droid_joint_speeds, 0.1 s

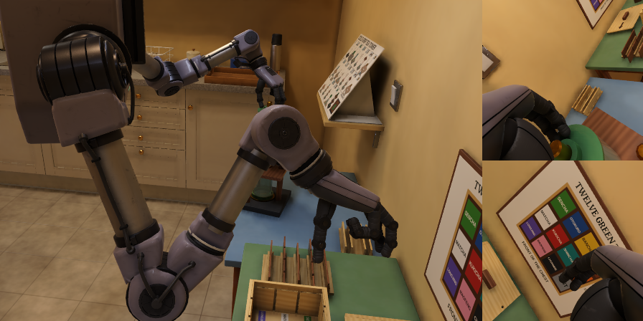R joints 12 16 139 -2 -109 -1, 431 -367 415, 7 -30 -95, 100 -4 8, 90, tips 15 -5 124, 25 99 125, 5 99 125, -11 40 66, -27 38 59. L joints 30 52 85 77 -90 -45, 528 512 386, 3 2 -100, -68 73 -1, 43, tips 15 -18 124, 23 -76 125, 5 -76 126, -12 -42 60, -27 -38 55. Torso joints 630. Base. Camera 145 -849 792, 19 89 -40, 98 -19 5

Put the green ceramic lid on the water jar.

[0.00, 0.00, 0.00, 0.00, 0.00, 0.00, 0.07, 0.000, 0.000, 0.000, 0.000, 0.000, 0.000, 0.000, 0.000, 0.000, 0.000, 0.000, 0.000, 0.000, 0.000, 0.000, 0.00, 0.00, 0.00, 0.00, 0.00, 0.00, 0.51, 0.000, 0.000, 0.000, 0.000, 0.000, 0.000, 0.000, 0.000, 0.000, 0.000, 0.000, 0.000, 0.000, 0.000, 0.000, 0.000, 0.000, 0.000, 0.00]
